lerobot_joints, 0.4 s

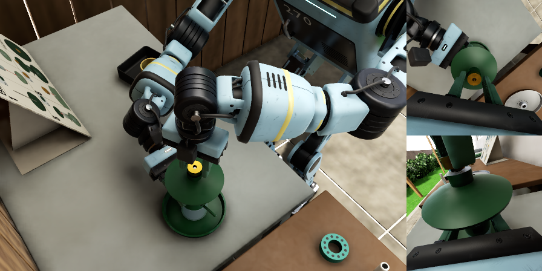R joints 87 -1 -41 50 -84 59 -70, 647 120 85, 7 95 -31, 100 -7 0, 59. L joints 129 14 -86 56 92 -99 65, 647 120 192, 0 0 -100, -38 92 0, 38. Torso joints 336. Camera 948 444 889, -42 -42 -80, -73 68 2
{"right_j1.pos": 87.3, "right_j2.pos": -1.2, "right_j3.pos": -41.3, "right_j4.pos": 50.4, "right_j5.pos": -83.6, "right_j6.pos": 59.0, "right_j7.pos": -69.7, "right_grip.pos": 53, "left_j1.pos": 129.0, "left_j2.pos": 14.0, "left_j3.pos": -85.7, "left_j4.pos": 56.1, "left_j5.pos": 92.4, "left_j6.pos": -98.9, "left_j7.pos": 65.2, "left_grip.pos": 35, "t1.pos": 336.3}

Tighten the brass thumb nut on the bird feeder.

{"right_j1.pos": 87.1, "right_j2.pos": -1.3, "right_j3.pos": -41.2, "right_j4.pos": 50.0, "right_j5.pos": -83.4, "right_j6.pos": 59.0, "right_j7.pos": -70.1, "right_grip.pos": 40, "left_j1.pos": 128.7, "left_j2.pos": 14.1, "left_j3.pos": -85.8, "left_j4.pos": 56.3, "left_j5.pos": 92.4, "left_j6.pos": -98.6, "left_j7.pos": 116.6, "left_grip.pos": 35, "t1.pos": 338.3}
